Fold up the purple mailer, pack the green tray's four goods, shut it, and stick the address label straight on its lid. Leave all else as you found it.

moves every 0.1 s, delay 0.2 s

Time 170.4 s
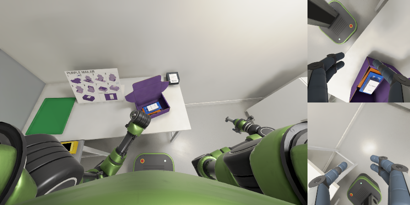C560 R639689313514593535568516429054t500464645i512535647m488535647e563656248 L476689314501600499435502576067t500543645i512458647m488458647e436656235 E500560

B486437565
B486440562
L499500500 B487444558
B488449553
B489454547
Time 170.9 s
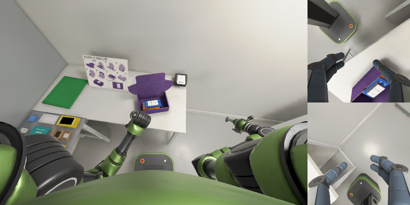C560 R639689313514593535568516429054t500464645i512535647m488535647e565656249 L476689314501600499435502576067t500543645i512458647m488458647e438656233 E500560

B491461541
B492469533
B494478524
B496486515
hold
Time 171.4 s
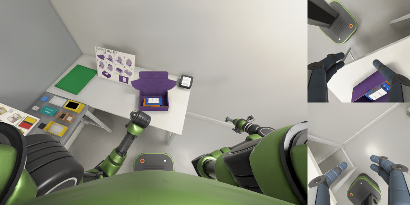C560 R638689313514593535568516429054t500464645i512535647m488535647e563656248 L475689314501600499435502576067t500543645i512458647m488458647e437656233 E500560

hold
hold
R493498515503494498500 L508496507503495495500t500498500i500502500m500502500 B500499501
R487498530506487496500 L518491515505490490500t500490499i500508499m500508499
R481497542509482494500 L525488521507486486500t500497500i500502500m500502500
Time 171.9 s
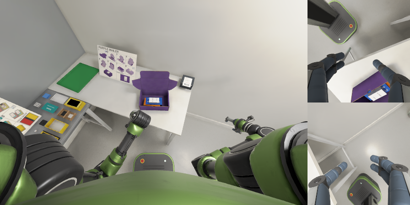C560 R639689314514592536569516430054t500464645i512535647m488535647e566656248 L477689314503600499434502576067t500543645i512458647m488458647e440656233 E500560

R477497546510481493500 L526487524507485484500t500488498i500509499m500509499
R472496547511481493500 L523487525507485484500t500502500i500499500m500499500
R469495546512481494500 L522487525507485483500
R466495545512481494500 L521487525507484483500t500506501
R465495544512481495500 L521487525507484483500
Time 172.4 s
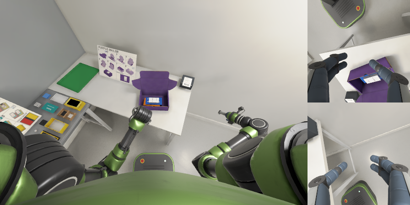C560 R629688333511585551587517453054t500464645i512535647m488535647e566656250 L487684324523597512421511561055t500536645i512464646m488464646e443656239 E500560

R462496543513481495500 L521487525507484484500
R460496542513481495500 L520488526506484484500
R457496540513481495500 L518488527506484484500
R455496539514481496500 L516488527505484484500
R452496537514482496500 L515487526505484484500
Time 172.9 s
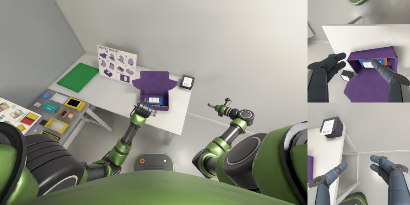C561 R611686354500573568598515484054t500464645i512535647m488535647e566656253 L497678337541586530413527541060t500539645i512462646m488462646e447657244 E500560

R449496535514482497500 L515487526505484484500
R447495533515482497500 L514488526505483483500
R445495531515482497500 L512488527504483483500
R443496528515482498500 L510488527504483483500
R441496526515483498500 L509488527504484484500
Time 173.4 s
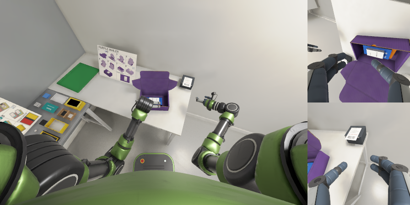C561 R592684367485560579599511510054t500464645i512535647m488535647e566656256 L503674348550574544414544524060t500539645i512462646m488462646e450656249 E500560

R439496523515483499500 L508488526504484484500
R437496521516483499500 L507487526503484484500
R436496517516483499500 L506488525503483483500
R439496514515484500500 L505488525502483483500
R457497508511489500500 L503488525502483484500
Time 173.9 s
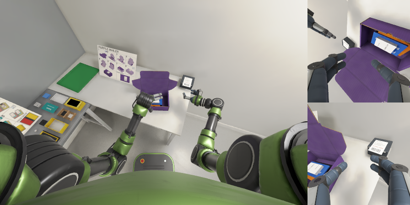C561 R566683378466542584593504536054t500464645i512535647m488535647e564655259 L507668360554559560423563507060t500539645i512462646m488462646e453656254 E500560

R477497504 L502488525502484484500
L501487524502484484500
L500488523501484483500
L498488523501483483500
L497488523501483483500
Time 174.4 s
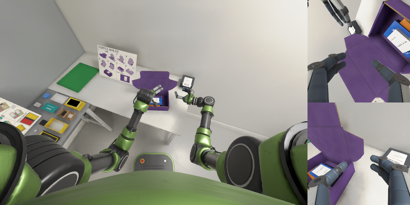C561 R555682380458534584589500545054t500464645i512535647m488535647e563655260 L508663371550545574440579492060t500539645i512462646m488462646e455655259 E500560

L496488523500483484500
L496487522500484483500
L495487522500484483500
L494487521499484483500
L493487520499484483500
